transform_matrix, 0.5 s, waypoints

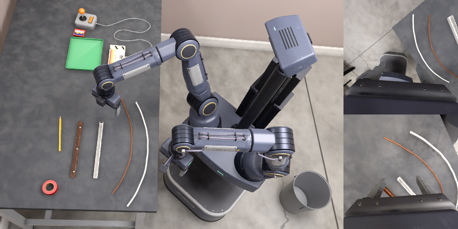R 380 -462 911, 0 0 -100, -15 99 0, 86. L 405 -89 991, 5 1 -100, 2 -100 0, 86. Camera 793 77 2144, -41 -23 -88, -66 74 12
right matrix: -0.989 -0.150 -0.003 0.380 -0.150 0.989 0.003 -0.462 0.002 0.003 -1.000 0.911; gripper: 0.086
left matrix: 0.999 0.020 0.048 0.405 0.020 -1.000 0.005 -0.089 0.048 -0.004 -0.999 0.991; gripper: 0.086

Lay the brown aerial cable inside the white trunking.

right matrix: -0.796 -0.606 0.000 0.318 -0.606 0.796 0.003 -0.488 -0.002 0.002 -1.000 0.896; gripper: 0.064
left matrix: 0.973 0.091 0.214 0.498 0.087 -0.996 0.026 -0.158 0.215 -0.006 -0.977 0.948; gripper: 0.064
